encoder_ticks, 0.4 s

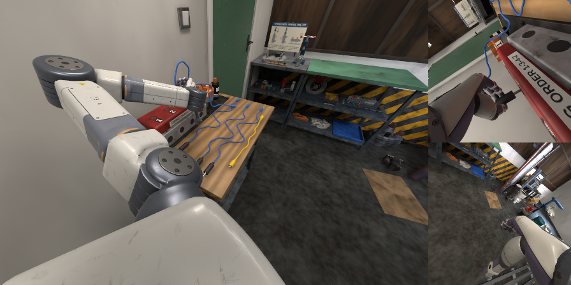R joints 77 35 -62 109 51 -98 61, 574 -116 138, 0 0 -100, 100 0 0, 96, tips 15 -12 123, 21 106 124, 4 106 125, -13 107 122, -28 104 102. L joints 59 122 -77 124 14 -85 24, 220 743 193, -54 83 -17, -84 -54 4, 15, tips 16 -33 125, 21 -63 127, 4 -62 126, -13 -56 121, -28 -56 109. Torso joints 566. Base. Head 64 43. Camera 86 75 482, 32 65 -69, 90 -44 0
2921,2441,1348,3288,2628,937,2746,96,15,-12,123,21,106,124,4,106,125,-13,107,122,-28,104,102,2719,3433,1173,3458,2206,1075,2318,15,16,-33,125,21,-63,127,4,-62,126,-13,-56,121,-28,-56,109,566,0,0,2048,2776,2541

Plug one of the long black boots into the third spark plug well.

2921,2439,1347,3287,2627,936,2746,96,15,-12,123,21,106,124,4,106,125,-13,107,122,-28,104,102,2714,3423,1148,3455,2189,1075,2346,0,19,-70,107,20,-38,117,4,-51,121,-12,-52,120,-28,-56,109,566,0,0,2048,2776,2541
